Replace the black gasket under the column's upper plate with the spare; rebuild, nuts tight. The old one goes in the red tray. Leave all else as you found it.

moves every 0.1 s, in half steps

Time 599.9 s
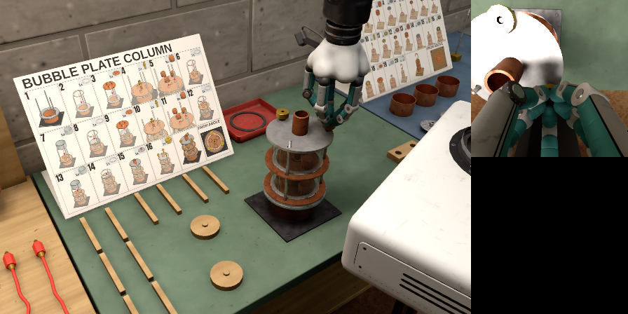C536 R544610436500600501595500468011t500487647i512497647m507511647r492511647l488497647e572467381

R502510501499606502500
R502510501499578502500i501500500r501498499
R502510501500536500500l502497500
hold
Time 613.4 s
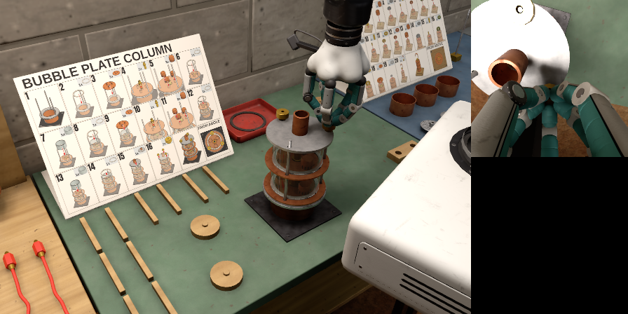C536 R544611436500600500598500480010t500487647i512497646m508510646r493510646l487496647e572467381

R500510500500606500500
R500510500499600502500i503501502
R502510501499564502500l503501499
R502510501500524500500l501500500
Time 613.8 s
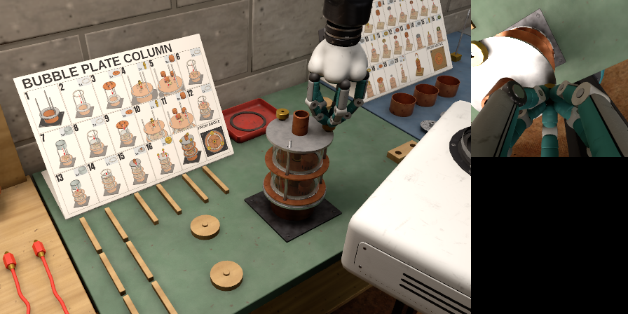C536 R544610436500600500565500424010t500487647i512497647m508510647r493510647l488496646e572467381

Ri503501501l500500501
hold
Ri503500501r499500501
R502502501l499500500
R502494501500494500500i502500501
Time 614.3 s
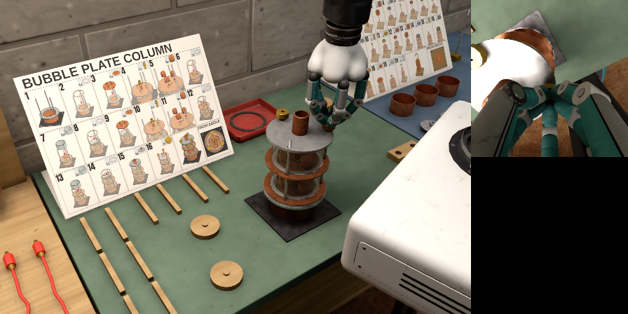C536 R544610436500600500565500424010t500487647i514497647m508511647r493511647l488496647e572467381

R500494500500458500500i499500500
R500496500500418500500r500500499
R502498501500400500500i498499499
R503498499500396500500
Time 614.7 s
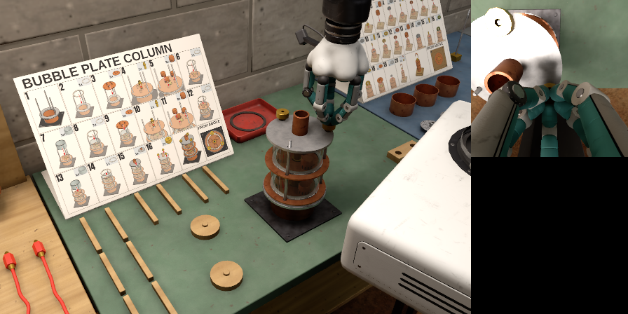C536 R544610436500600500594500465010t500487647i513496647m508511647r492511647l487496647e572467380

R503500499500396500500
R502500501500396500500
R502500501500396500500
R501498498499396502500
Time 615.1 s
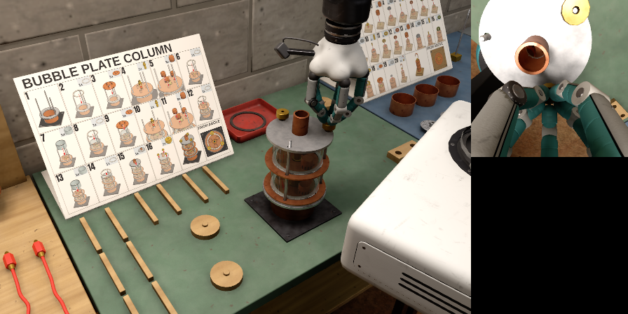C536 R544610436500600500591500542010t500487647i513496647m508511647r492511647l487496647e572467380

R501498498499396502500
R502500501500394500500
R502500501502394501500
R502500501500396500500
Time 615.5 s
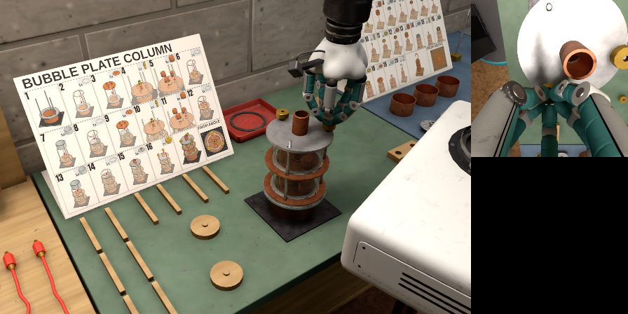C536 R544610436499600500524500597010t500487647i513496647m508511647r492511647l487496647e573467380

R503500499500396500500
R501500498500396500500
R501498498500396500500
R502498501500394500500
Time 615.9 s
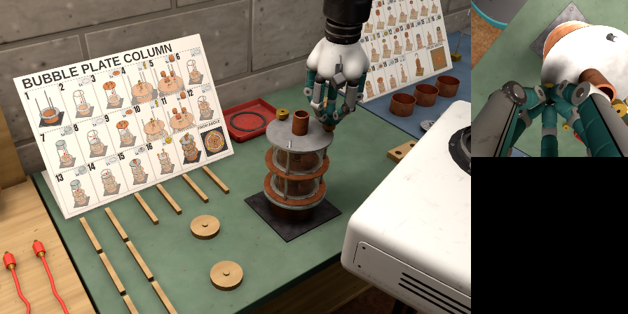C536 R544610436500600500448500586010t500487647i513496647m508511647r492511647l487496647e573467380

R502500501502394501500
R502500501502396501500
R503498499501396498500
R503498499501396498500
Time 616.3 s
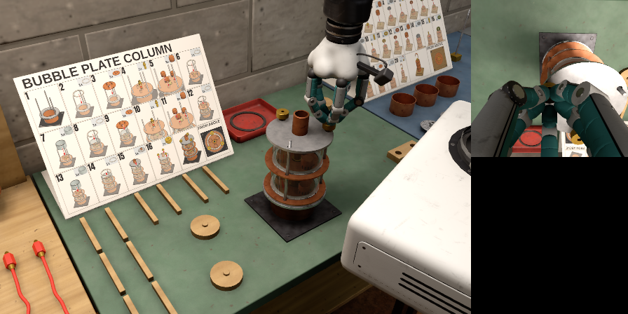C536 R544610436500600500403500523010t500487647i513496647m508511647r492511647l487496647e573467380

R500500500500396500500
R500500500500396500500
R503500499500394500500
R503498499500394500500
